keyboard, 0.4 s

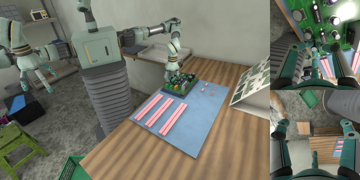R -469 306 531, 0 100 0, 96 0 28, 142, tips 0 -82 147, 71 41 147, -71 41 147. L 197 554 836, -4 100 -1, 86 3 -51, 11, tips 0 10 145, 12 -6 145, -14 -9 146. Base. Camera 624, -7 59 80, 99 12 0

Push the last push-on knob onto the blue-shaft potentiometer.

L> f1 x11 thumb 2 -5 -3 index 1 9 -3 middle -5 -1 5
